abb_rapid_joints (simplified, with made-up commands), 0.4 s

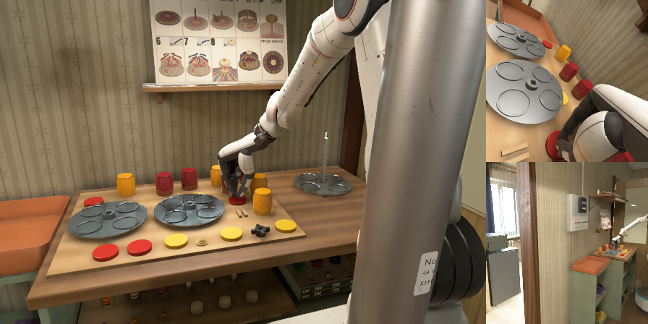R joints 4 20 108 40 41 -97, 652 73 41, 2 0 -100, 72 69 2, 0, tips 22 51 175, 25 67 176, 8 62 101, -14 57 90, -30 56 81. Torso joints 469. Base. Camera -219 321 443, 90 -28 -32, -30 -96 1
MoveAbsJ [4.1,19.8,107.7,39.8,41.4,-96.6], v10, fine, tool0;
g_MoveTo 0.0;
Set_thumb [21.8,51.3,174.8];
Set_index [25.4,67.4,175.7];
Set_middle [8.1,62.1,101.1];
Set_ring [-13.8,57.1,90.3];
Set_little [-30.2,55.9,80.9];
Set_torso [469.4];
Set_base [0.0,0.0,0.0];

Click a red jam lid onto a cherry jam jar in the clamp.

MoveAbsJ [4.2,20.4,107.3,39.0,41.9,-95.8], v10, fine, tool0;
Set_thumb [21.6,50.7,174.7];
Set_index [24.9,69.4,176.7];
Set_middle [8.7,62.4,94.5];
Set_ring [-14.6,58.3,83.8];
Set_little [-29.8,57.7,75.5];
